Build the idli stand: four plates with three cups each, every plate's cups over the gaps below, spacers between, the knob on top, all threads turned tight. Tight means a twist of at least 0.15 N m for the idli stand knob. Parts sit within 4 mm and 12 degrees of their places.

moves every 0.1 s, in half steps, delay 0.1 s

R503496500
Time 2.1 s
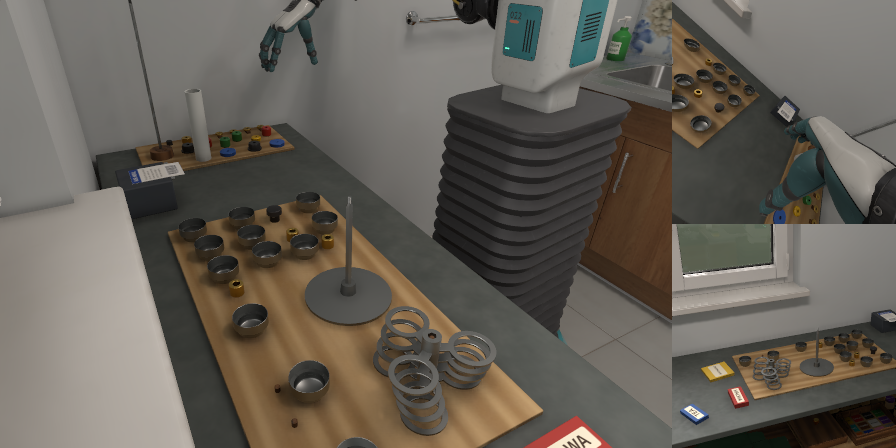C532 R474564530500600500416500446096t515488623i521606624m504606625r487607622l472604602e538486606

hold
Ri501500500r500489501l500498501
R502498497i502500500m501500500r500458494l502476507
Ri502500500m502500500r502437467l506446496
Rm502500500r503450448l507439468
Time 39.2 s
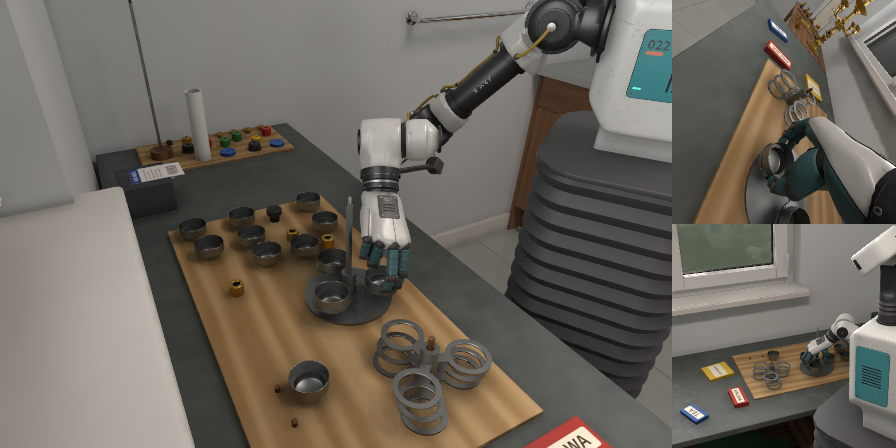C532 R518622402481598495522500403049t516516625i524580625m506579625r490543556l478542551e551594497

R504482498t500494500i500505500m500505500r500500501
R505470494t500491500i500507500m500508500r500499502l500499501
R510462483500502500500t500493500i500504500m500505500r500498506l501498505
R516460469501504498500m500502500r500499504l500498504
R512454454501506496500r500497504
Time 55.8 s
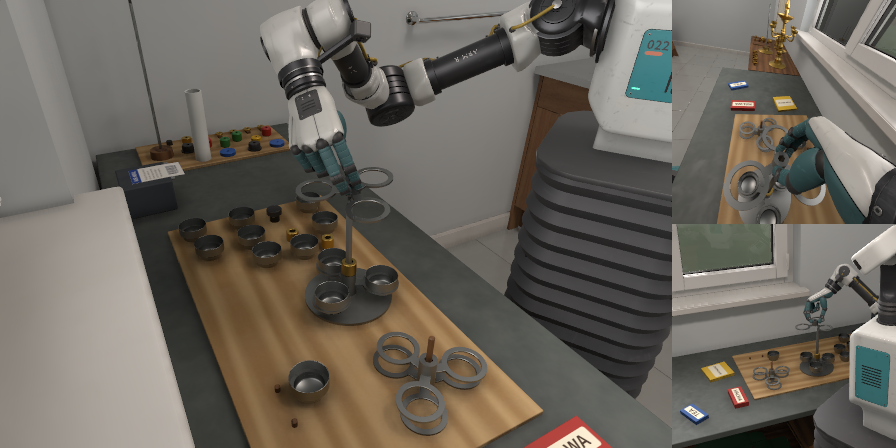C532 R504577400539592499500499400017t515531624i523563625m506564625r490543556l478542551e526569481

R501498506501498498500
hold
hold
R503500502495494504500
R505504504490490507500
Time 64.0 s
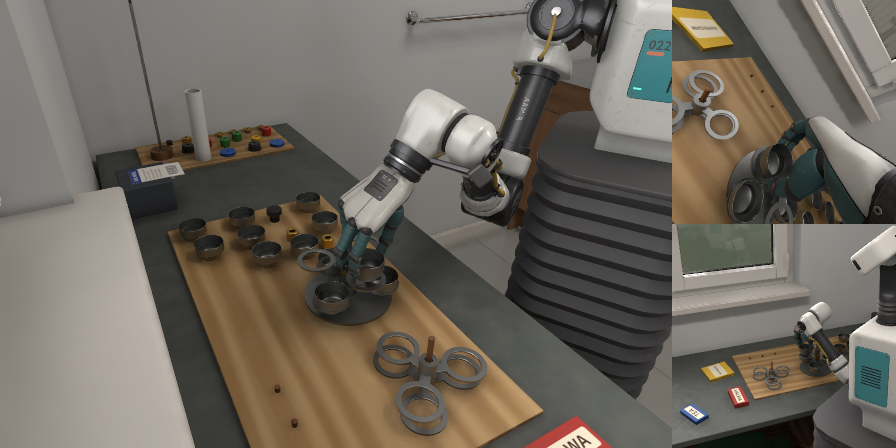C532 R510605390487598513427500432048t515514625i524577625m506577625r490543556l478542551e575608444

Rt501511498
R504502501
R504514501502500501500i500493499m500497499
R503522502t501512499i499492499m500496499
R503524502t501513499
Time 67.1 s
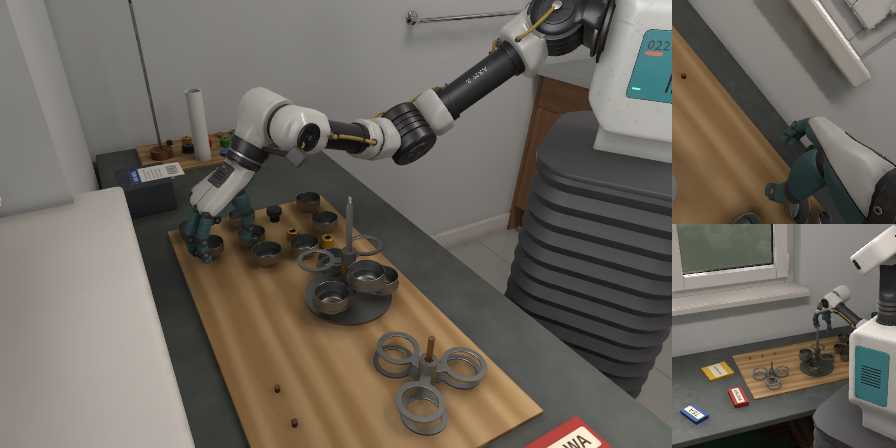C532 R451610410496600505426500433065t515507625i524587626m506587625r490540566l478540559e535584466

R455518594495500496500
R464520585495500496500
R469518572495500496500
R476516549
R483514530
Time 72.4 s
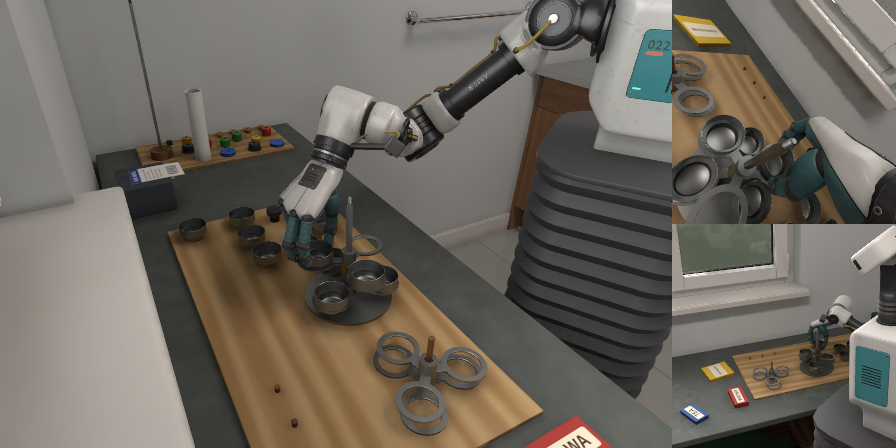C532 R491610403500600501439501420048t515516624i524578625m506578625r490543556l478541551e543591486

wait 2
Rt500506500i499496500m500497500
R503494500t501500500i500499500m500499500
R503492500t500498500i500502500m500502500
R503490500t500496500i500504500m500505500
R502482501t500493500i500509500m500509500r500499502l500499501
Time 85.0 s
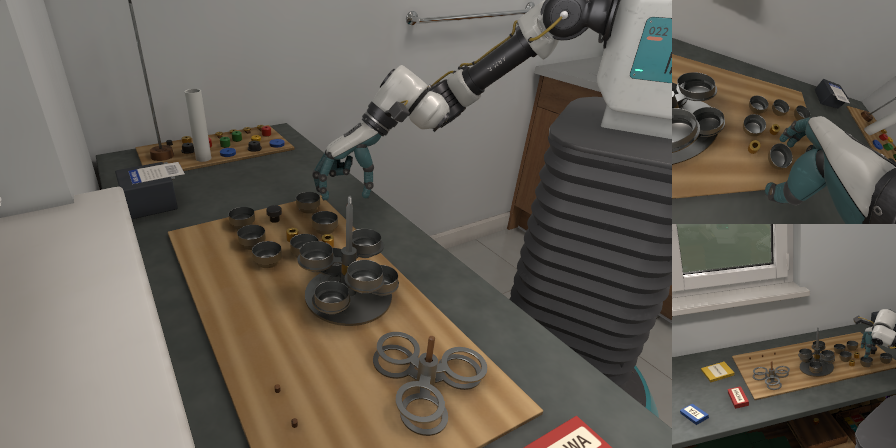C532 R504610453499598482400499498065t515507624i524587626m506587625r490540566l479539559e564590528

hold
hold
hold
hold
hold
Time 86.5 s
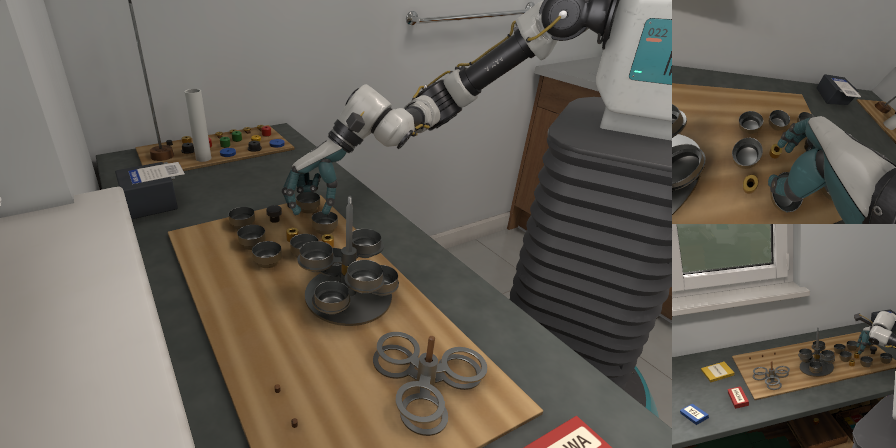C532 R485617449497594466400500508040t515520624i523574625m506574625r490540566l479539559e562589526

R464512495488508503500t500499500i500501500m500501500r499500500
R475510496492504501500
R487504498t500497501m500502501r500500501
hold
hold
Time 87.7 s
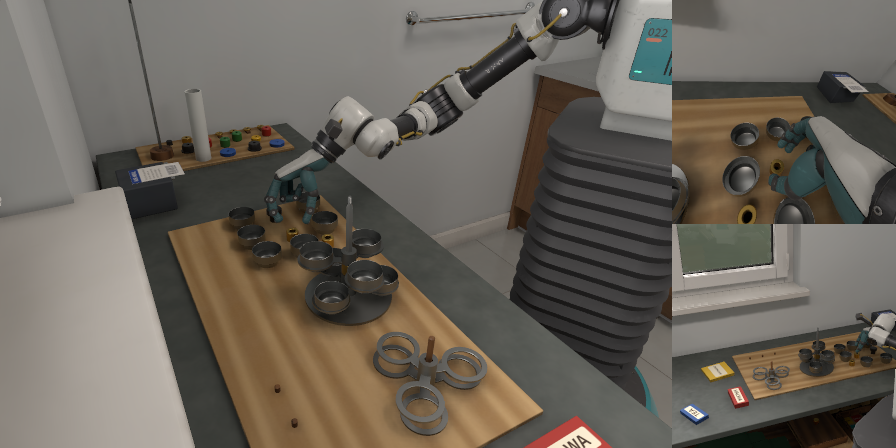C532 R477621448495591458401500512041t515519625i523574625m506575625r490540566l479539559e562590522

hold
hold
R502514501
R503532500
R503538500
R503530500
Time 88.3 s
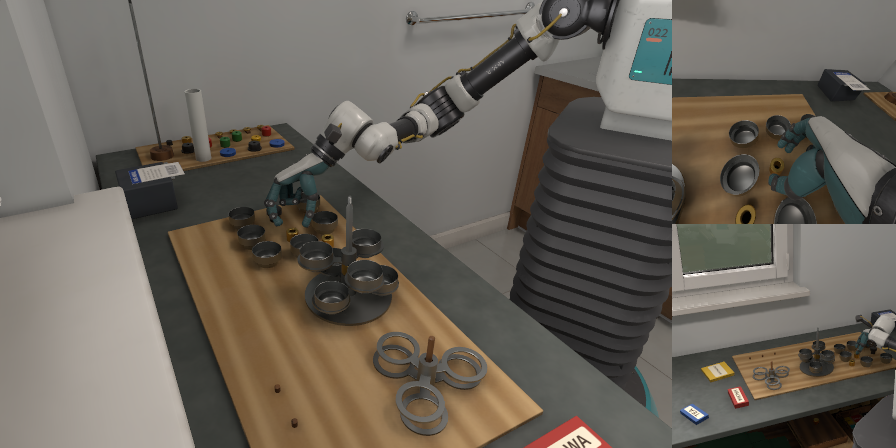C532 R477624448495591458401500512041t515519625i523574625m506575625r490540566l479539559e563592521

R503516500
hold
R503496500
hold
Rt500507500i500495500m500494500
Rt500504499i500498500m500498499
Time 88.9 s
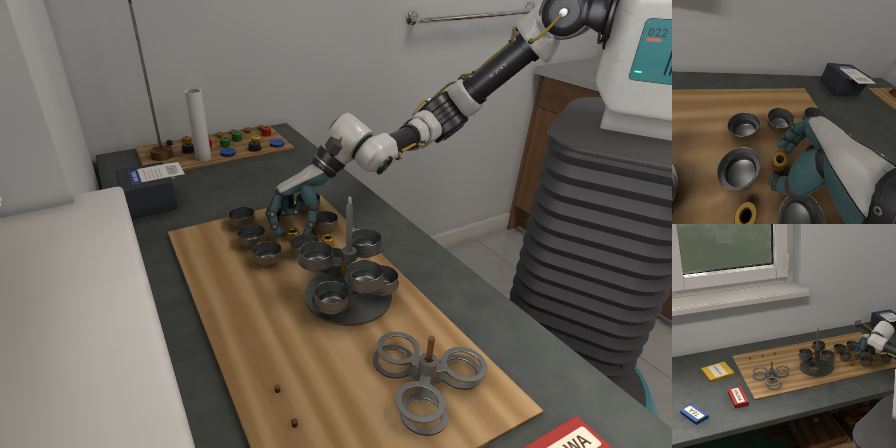C532 R477629448495591458401500512040t515519625i523574625m506574625r490540566l479539559e564594520

Rt501515497i500494499m500493498r500501498l500500499
Rt500504500i500496500m500495500r500501500l500500501
Rm500497501
Rt499494501i500497500m500497501r500500501
Ri500496500m500496500
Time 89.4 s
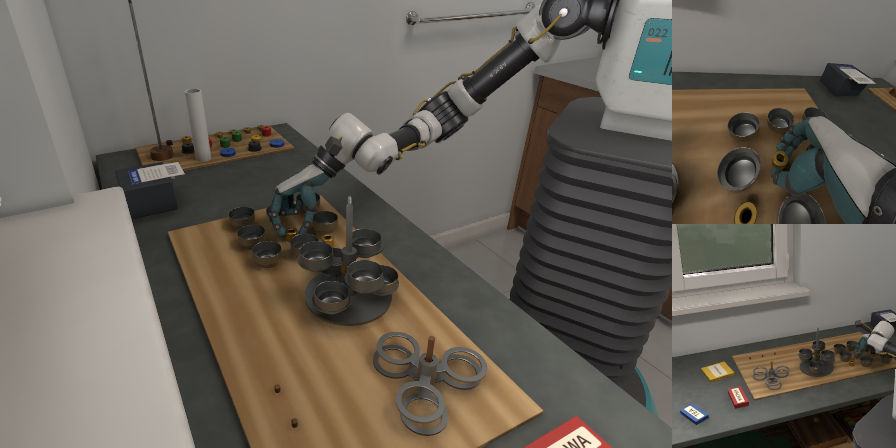C532 R477629448495591458401500512025t515528624i523568625m506567625r490541566l479539560e564594520

Ri500496500
Rt500507499i500499500m500498499l500500499
Rt502521495i499493498m500492497r500500497l500500498
Rt500504500i500498500m500499500r500499500l500499500
Rt500505499i500496499m500496499l501500500
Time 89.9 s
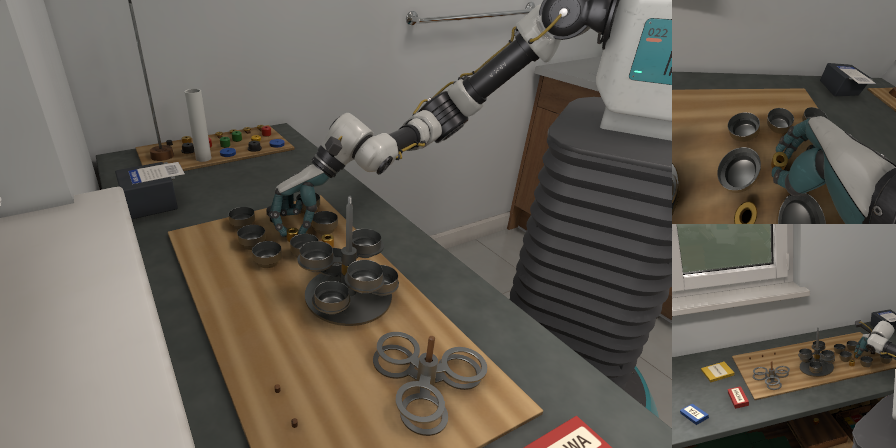C532 R477629448495591458401500512019t515530624i523564625m506563625r490541565l478539559e564594520

Rt502517494i499489496m499491496r500500498l501500498
Rt503527490i498485495m499487494r500500497
R502494501t503524491i498488496m499489495r500500497l501500497
R503478500t502523492i498487496m500488495r500500497l500500498
R504458498t502521493i498488497m500489496r500500497l500500498
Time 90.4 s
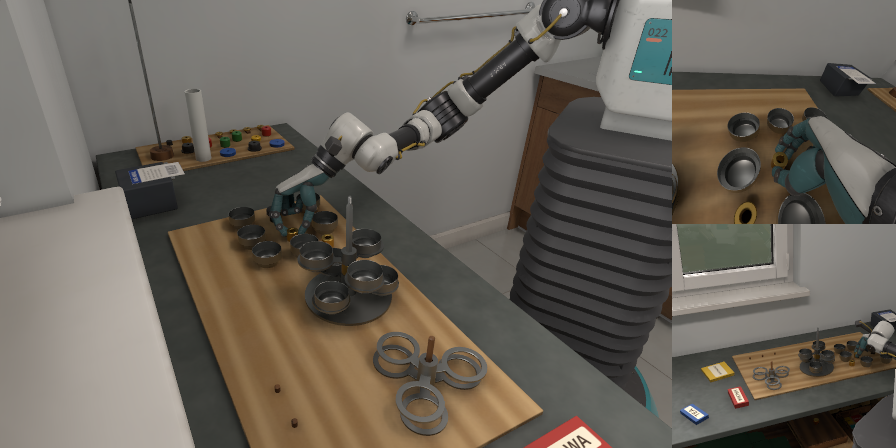C532 R477628448495591458401500512017t515530623i524563625m506562624r490540563l479539556e564594520

R508436489500494503500t501513496i498492498m500492497r500500497l500500498
R512422477499484502500t501511497i498493498m500493498r500500497l500501498
R516412462500474500500i499494498m500495498l500501498
R523410450503468500500t501511497i499494498r500501498l500501498
R527410440502464501500t501510497i499495498l500501498
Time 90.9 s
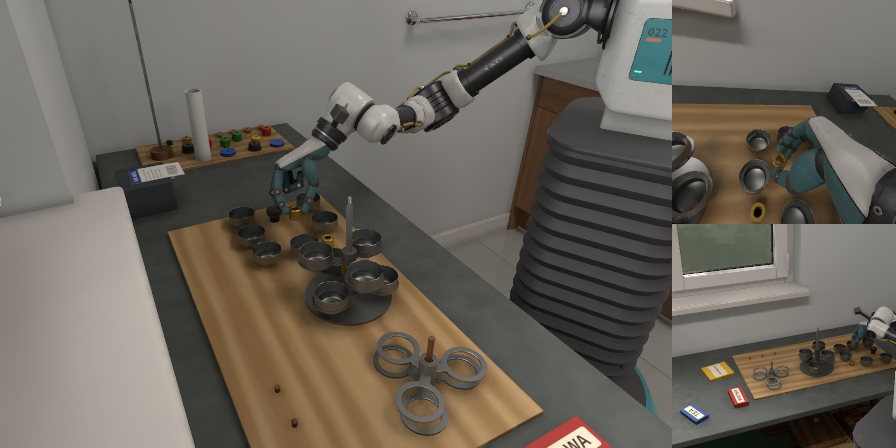C532 R480611442500591458400500499018t515529624i524563625m506562625r491540558l479540553e559588522

R530414437502464501500t501509498m500496498
R532418434503464500500r499501499l500501499
R536420432503462500500t501512497i499493498m499495498
R539424432502462501500t502514496m499494498r499501499
R541428428502462501500r500502499
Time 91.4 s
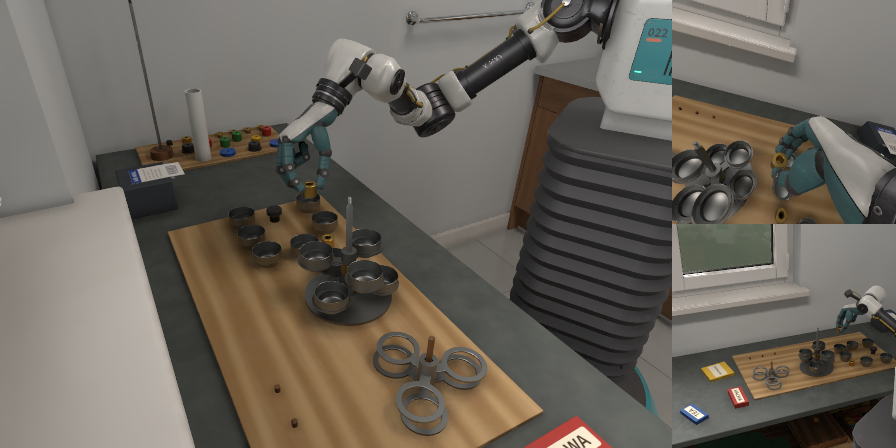C532 R488590425513592463406500466018t515529624i524563625m506561625r490541557l478542551e553585507

R543438430503464500500t502514496i499492498m500493498
R544448431503464502500t501514496
R544466441502468501500
R543482450500474500500t501512497i499493498m500494497
R535494464500482500500t501511497m500495497
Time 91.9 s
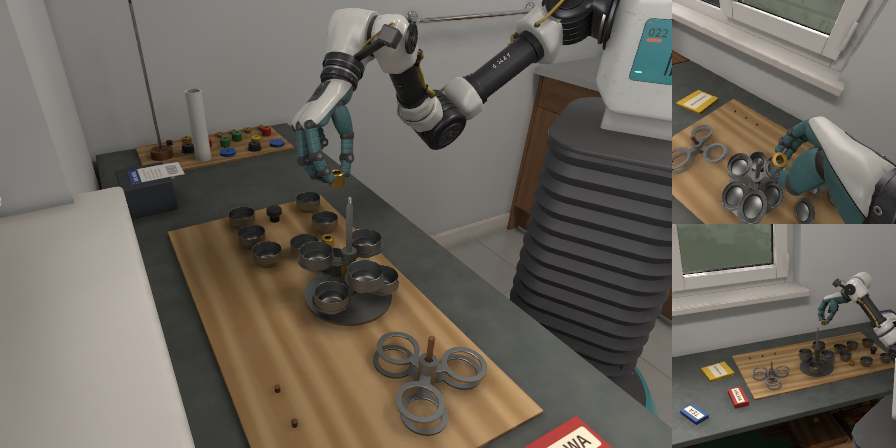C532 R499578407523593470421500438018t515529624i524563625m506561625r490543556l478542551e553583483

R526498475499488502500t500510498i499494499m500495498
R515498486t500510498m500496499
R508498496500498500500
Rt501508498i499496498
R502496501t501506499i499497499m500497499
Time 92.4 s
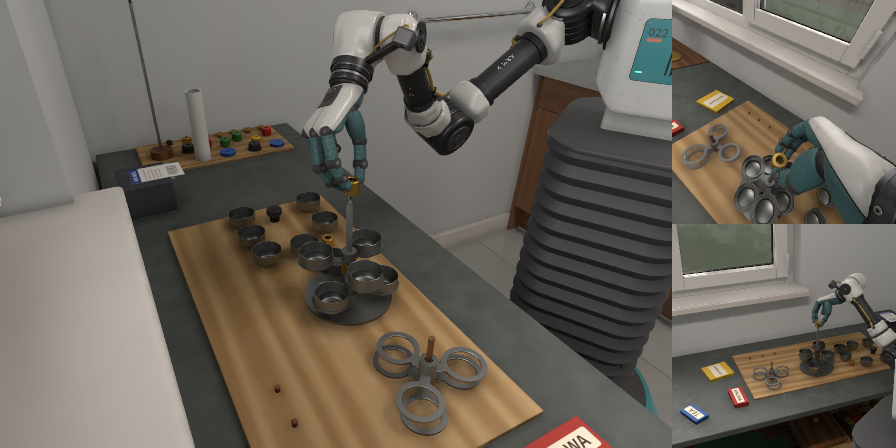C532 R504578403525593472427500432018t515529624i524563626m506561625r490543556l478542551e555583477

Rt501504499i499498499m500498499r500499501l501499501
R500504500501500498500t501503499m500499499r500499503l501499502
R497512500502500497500r500499503l501499503
R498520499t500505499r500499503
R502522501t500509498i499496499m500497499r500500501l500500501
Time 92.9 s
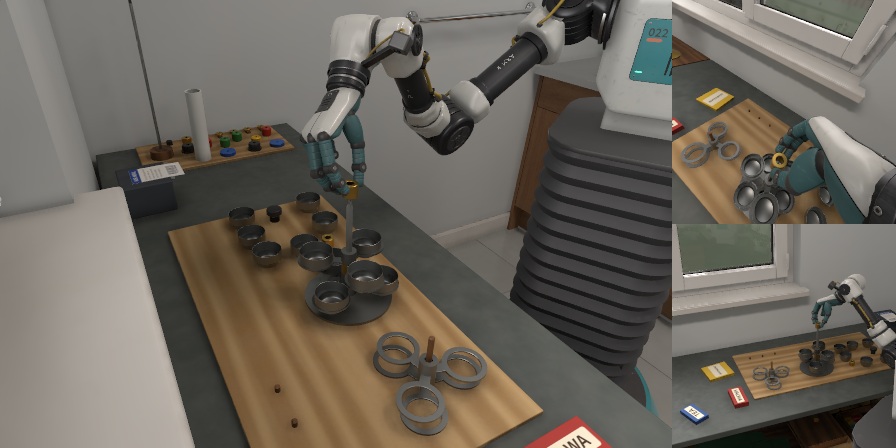C532 R503580403527593473427502432020t515528624i524563625m506562625r490542559l479541553e555583477

R504522501t501513497i499494498m500495498r500501499l500500499
R504522501i499493498r500501498l500501498
R503534500m500494498r500501497
R502546501t501511497l500501498
R502556501t501510497m500495498
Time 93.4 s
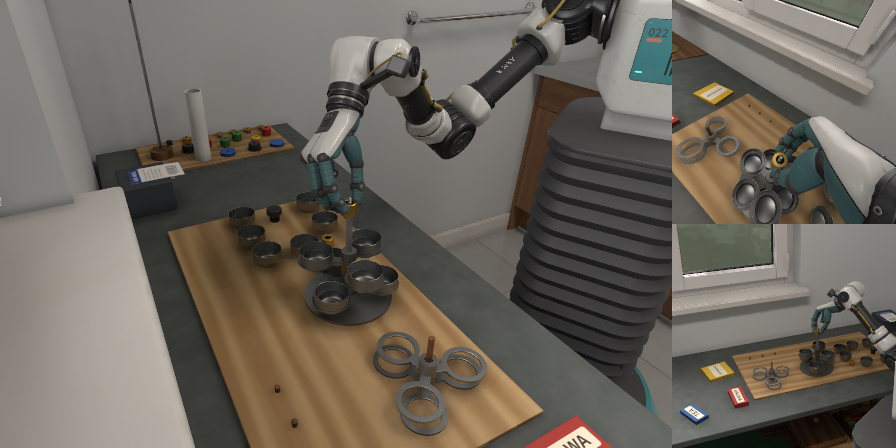C532 R503589403527593473427502432018t515529624i524563625m506561625r490542557l478541552e557586479

R503560500t501509498i499495499
R504552501m500496499r499501499
R504538501t501508498
R503526500m500497499
R503520500t501506499i499496499
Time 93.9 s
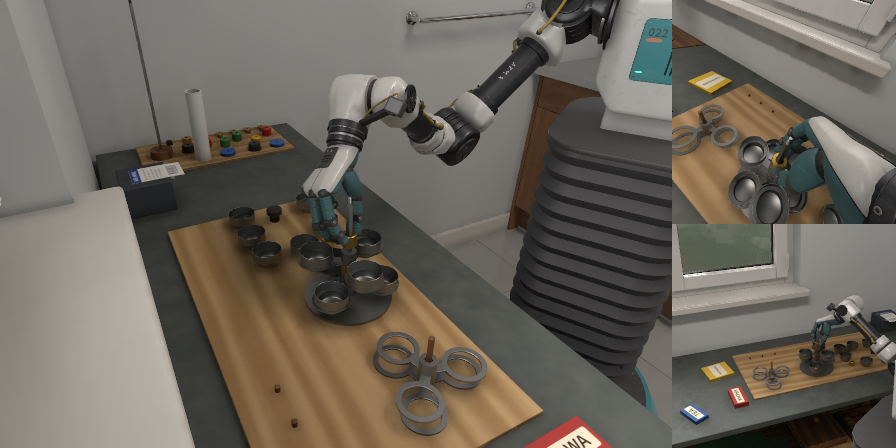C532 R503603403527593473427502432019t515528624i524563626m506561625r490543556l478542551e561592482

R502508501t500505499i500497499m500498499r500499501l501499501
Rr500499502l501499502
Rt500505499r500499503l501499503
hold
Rt500504499i499498499m500499499
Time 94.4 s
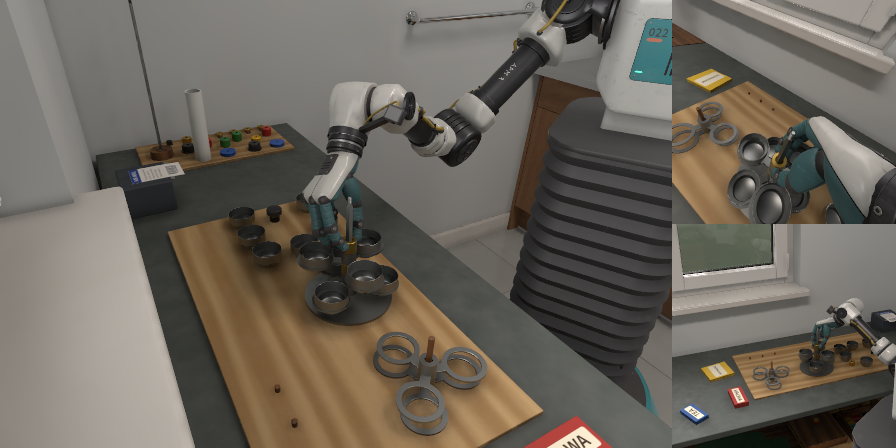C532 R503605403527593473427502432019t515528624i524563625m507561625r490542559l479541553e562593483

Rt500501500i500499500m500499500r500500499l500500499
R503496500t500499500i500501500m500501500
R503494500t500497500i500503500m500503500
R503490500t500495500i500505500m500506500
R504474501t500490500i500510500m500513500r500499502l501499502
R507452498t500494500m500510500r500499505l501498503
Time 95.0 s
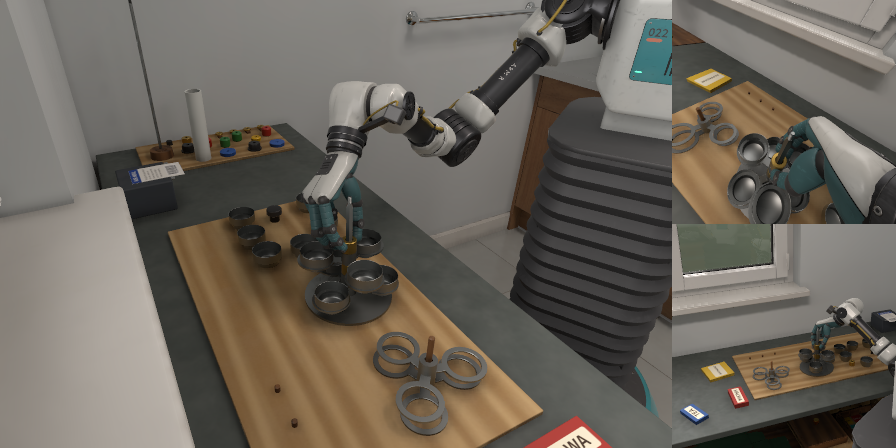C532 R503604403527593473427502432025t515525625i524566625m507564625r490542558l478541553e562592483

R514430488r500500504l501498503
R524416475r500500503l500499503
R537416458497498500500t500501500r500500502
R548428439r500500502l500500502
R556448422r500500502
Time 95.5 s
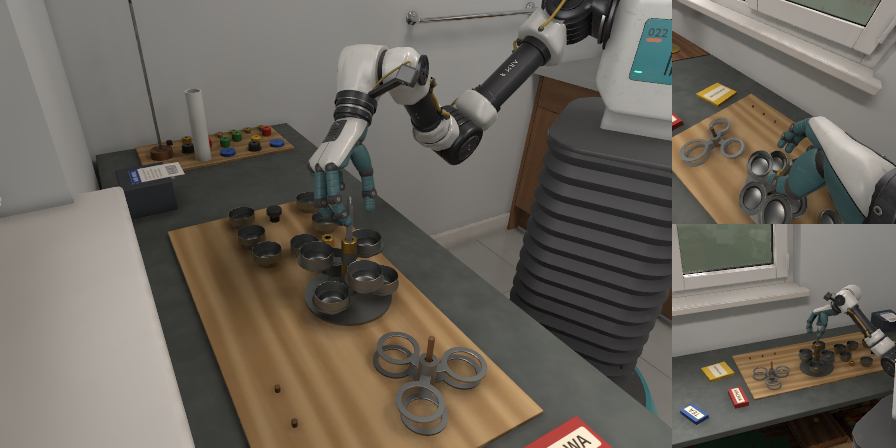C532 R507588398527592472427501432040t515519625i524574625m507574625r490541563l479538557e560588474

R559468412498498499500l500500501
R558494406r500499501l500501501
R554518408r500499501
R546542415
R539562422500502500500
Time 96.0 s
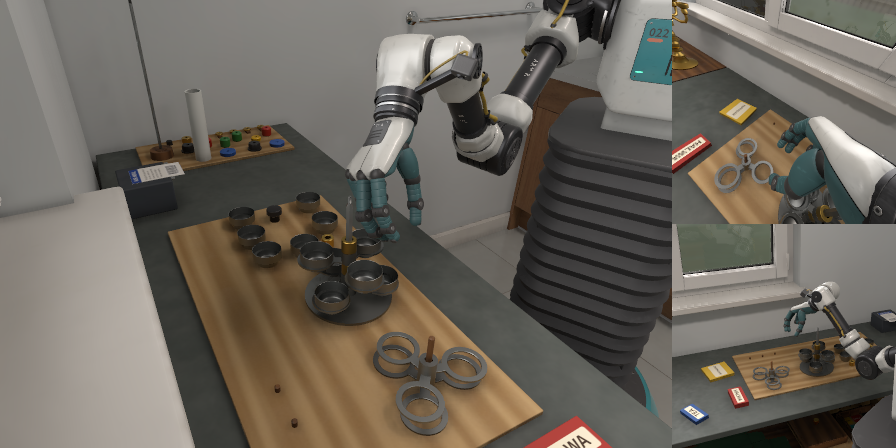C532 R521583375528592472428501431040t515520625i524574625m507574625r490540566l478539559e573584450

R530582437
R523594450499502502500
R517590468
R513578480499502502500
R508562489500502503500
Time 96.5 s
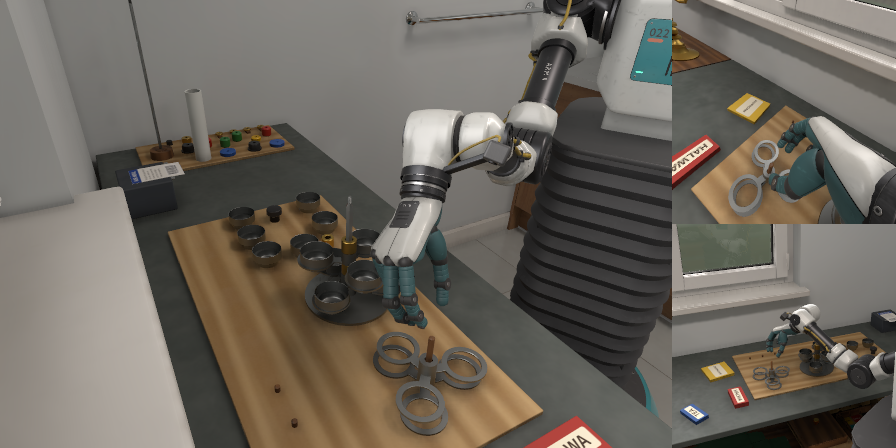C532 R528604359527592472427501432040t515520625i524574625m507574625r490540566l478539559e585586445

R505542494
R504520498
R503506500
hold
R502496501
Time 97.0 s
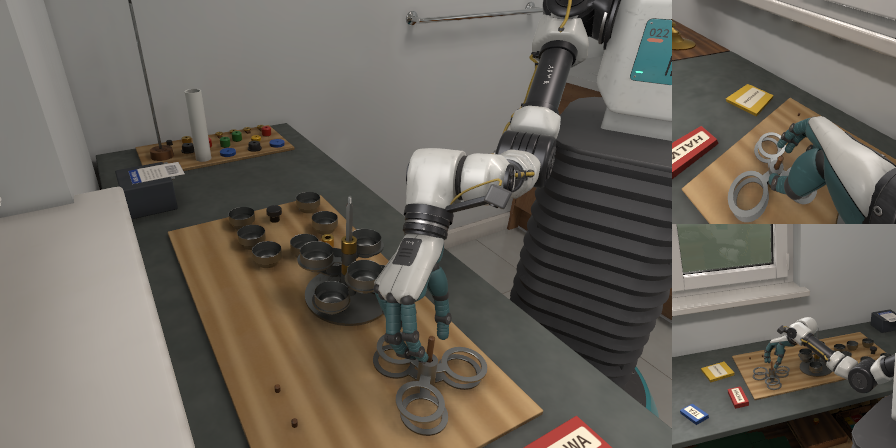C532 R529615357526592472426500432040t515520625i524574625m507574625r490540566l478539559e587588445

R502498501
R502514501
R504530501
R504536501
R503530500
R502516501
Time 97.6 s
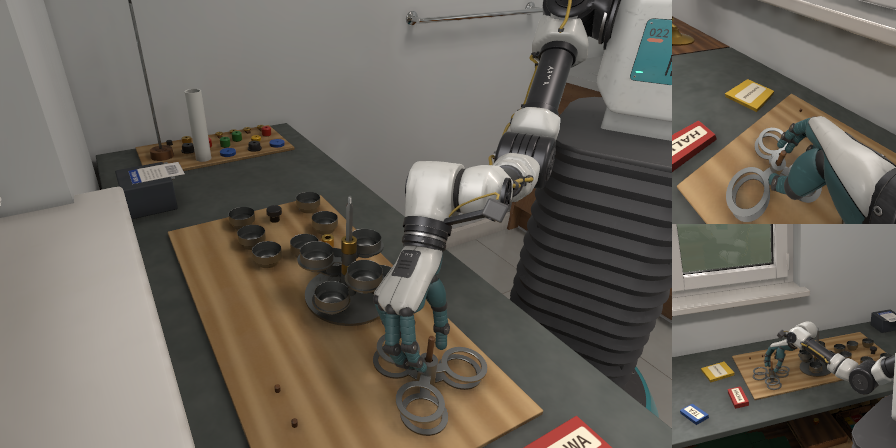C532 R529621357526592472426500432040t515520625i524574625m507574625r490540566l478539559e587589446

hold
hold
hold
Rt500513500i500488500m500489500
hold
Ri499489500m500489500
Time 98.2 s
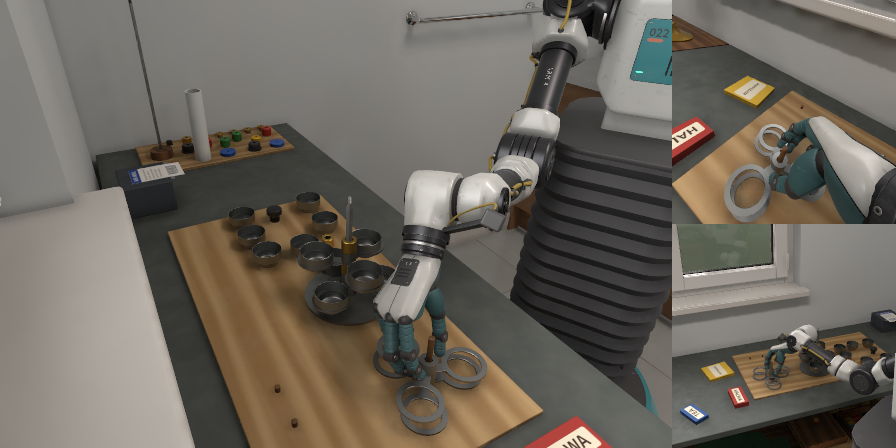C532 R529623357526592472426500432035t515522625i524572626m507572625r490540566l478539559e587590447

Rt500505498i499499499m500499499
Rt501512496i499496498m499498498r500500497l501500498
Rt502519493i499492497m499495497
R503486500t502519493m499494497r500500497l501501497
R503468500t502519494i498490497m500492498r500500497
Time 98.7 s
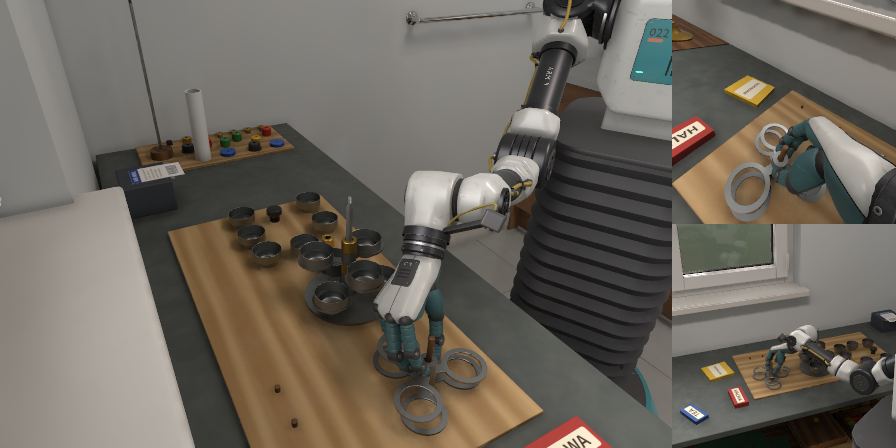C532 R529623357526592472426500432018t515531624i524564625m506563624r490540564l479539558e587590447

R501446498i498489497r500500497l501500498
R501428498r500500497l500500498
R501426498m500493497r500500497l500500498
R503434500t503519494l500500498
R501448506r500501497l500501498
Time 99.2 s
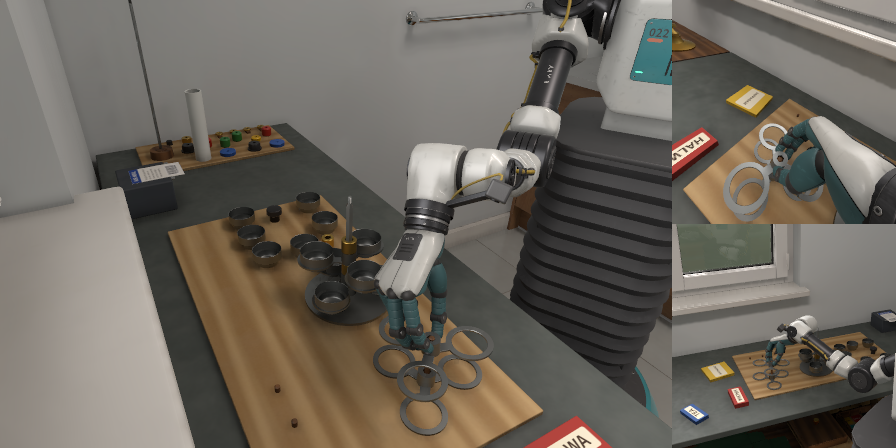C532 R529611357526592472426500432016t514531624i524563625m506562624r490540560l479540554e587588445

R499456514
R497454530498504499500
R499442544499508502500t503518494r500501499l500501499
R498430556499510502500
R499422564499512502500
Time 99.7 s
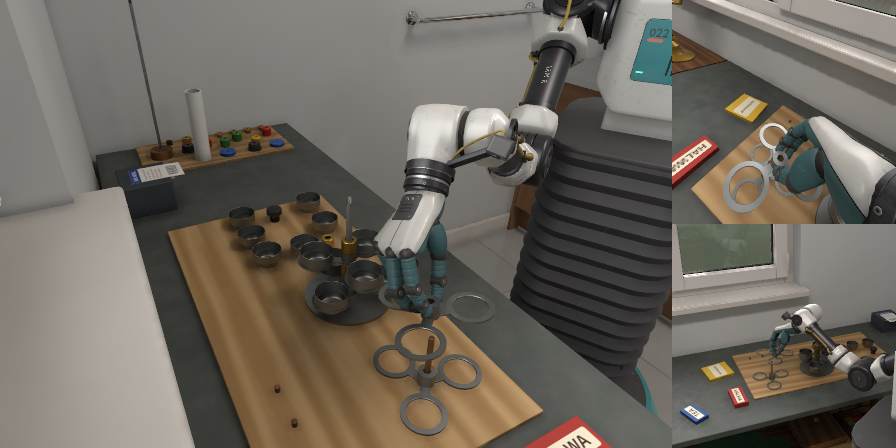C532 R528599363525592470424499434016t514532624i524564625m506562624r490541557l478541552e585588446

R496422572502512501500i498489496r499501499l500500499
R488424576503512500500
R475432576503512500500
R460442577503510500500
R444456575503508500500
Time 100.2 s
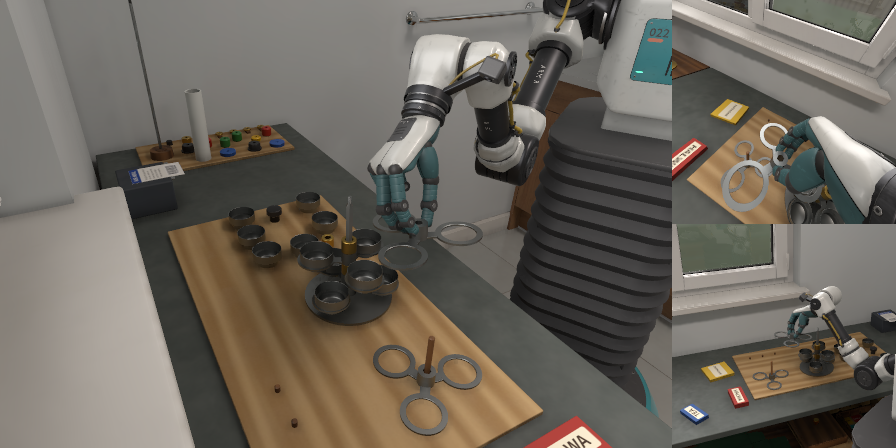C532 R525581381521592468418499443016t515532624i523564625m506562624r490542556l478542551e579589451

R434474568501506498500
R433490560501506498500
R440502553500506500500
R458506543
R474506535499504502500
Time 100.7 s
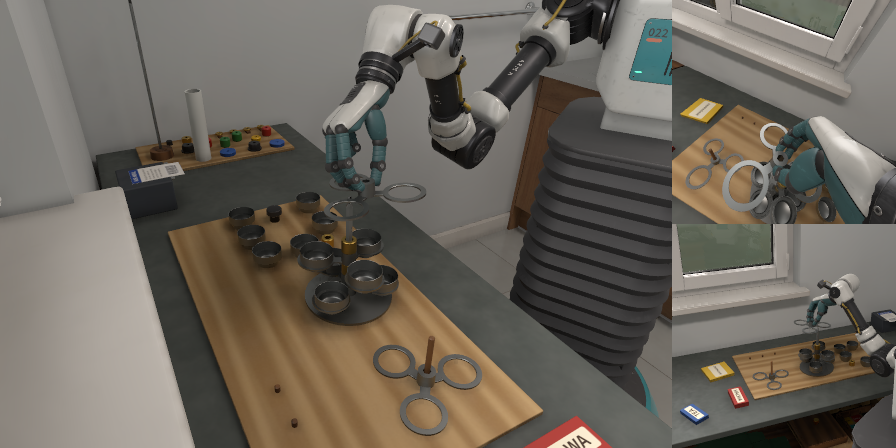C532 R508576398520593468414500449016t515532624i523564625m506562624r490542556l478542551e562586467

R488504523
R497500510
hold
hold
R503500500505496506500
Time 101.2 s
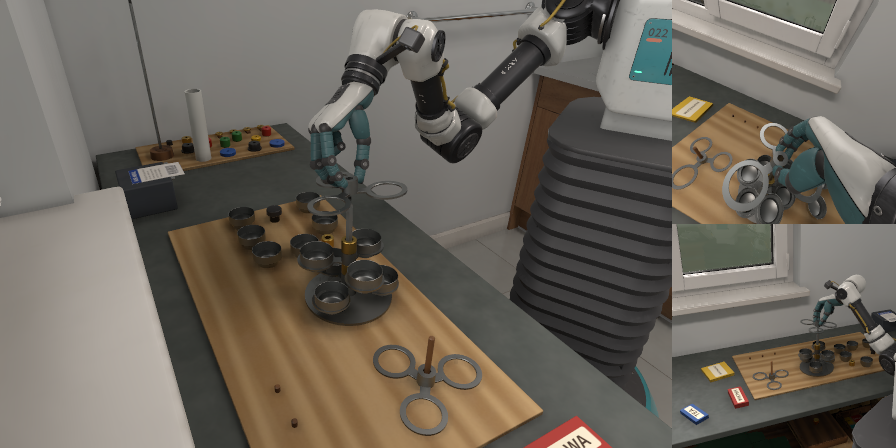C532 R504578403519593467413500450016t515532624i523564625m506562624r490542556l478542551e559587474

R504504501509492512500
R504508501509492512500
R504512501506494509500
R504516501
R504520501
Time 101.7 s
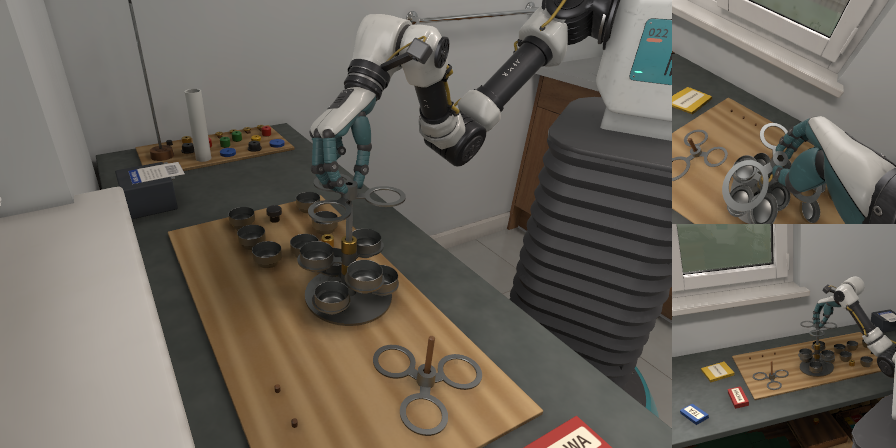C532 R504580403513595473416496446016t515532624i523564625m506562624r490542556l478542551e561588472

R504522501
R503526500
R502538501t502517494m500492496r500501500
R503550502
R503548502
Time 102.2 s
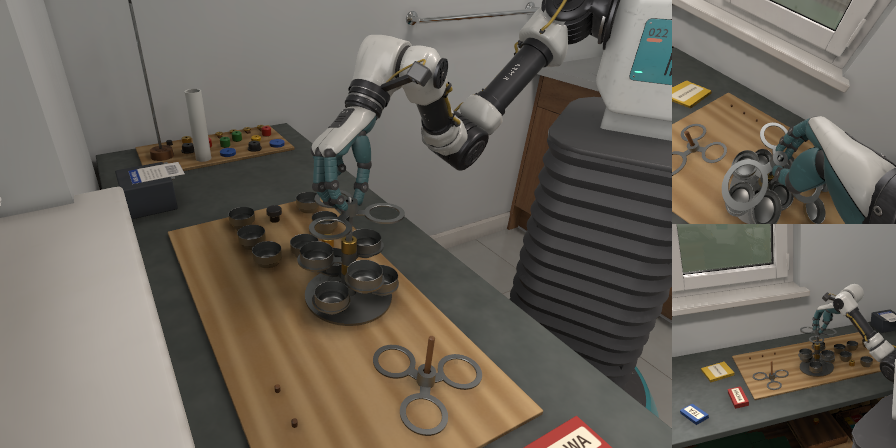C532 R504589403513595473416496445016t515532624i523564625m506562624r490542556l478542551e564592475

R504536501
R504526501
R503518500
R502508501
R503500502
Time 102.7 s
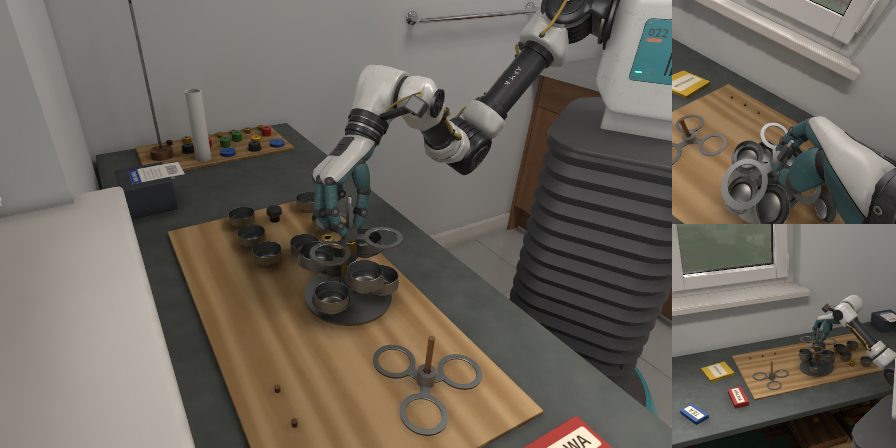C532 R504599403513596473416496445016t515532624i523564625m506562624r490543556l478542551e567596479

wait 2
Rt501512496i499491497m500494497
R503496500t500504499i500497499m500498499
R503494500t500499500i500501500m500501500
R503492500t500497500i499503500m500503500
R502482501t500495500i499505500m500505500
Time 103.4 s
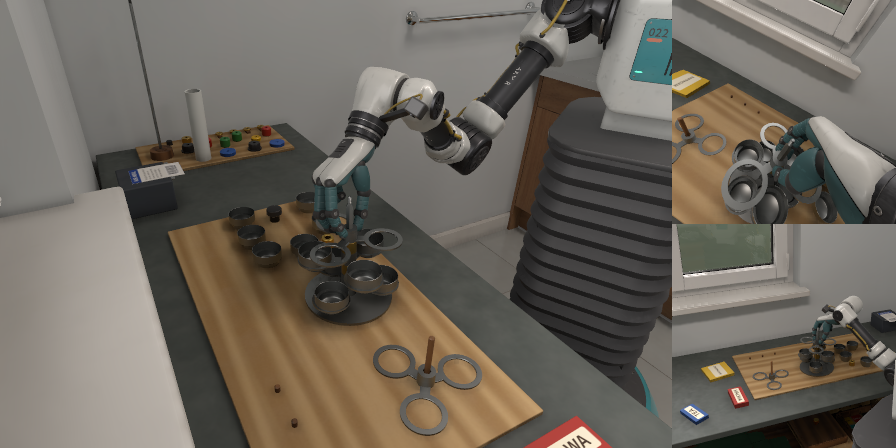C532 R504599403513596473416496445018t515531624i524565625m506562624r490543556l478542551e567596479

R502474504t500482500i500517500m500518501r500498504l501499504
R494476518t500478500i500520500m500521501r500499504l500499503
R482484534503502500500t500483500i500515500m500517501r500498507l501498505
R470492557506506502500i500506500l500499503
R462500574512508504500r500500503l500500503
